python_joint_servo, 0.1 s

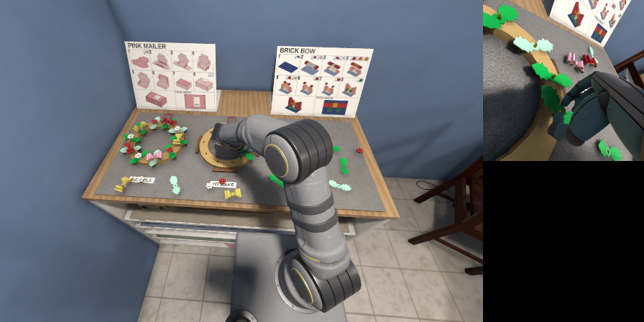R joints -28 33 9 99 -51 59 119, 484 168 891, 0 0 -100, 61 -79 0, 6, tips 15 26 90, 15 52 91, 6 37 56. Torso joints 540. Base. Camera 12 164 1502, 58 3 -81, 6 -100 0
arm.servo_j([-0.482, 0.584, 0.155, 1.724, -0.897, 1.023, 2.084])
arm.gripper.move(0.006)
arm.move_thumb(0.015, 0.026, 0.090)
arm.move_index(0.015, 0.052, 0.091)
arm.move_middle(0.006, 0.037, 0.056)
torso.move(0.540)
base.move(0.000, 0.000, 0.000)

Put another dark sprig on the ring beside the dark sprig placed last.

arm.servo_j([-0.487, 0.605, 0.148, 1.730, -0.913, 1.002, 2.103])
arm.gripper.move(0.000)
arm.move_thumb(0.014, 0.029, 0.089)
arm.move_index(0.016, 0.049, 0.090)
arm.move_middle(0.006, 0.037, 0.055)
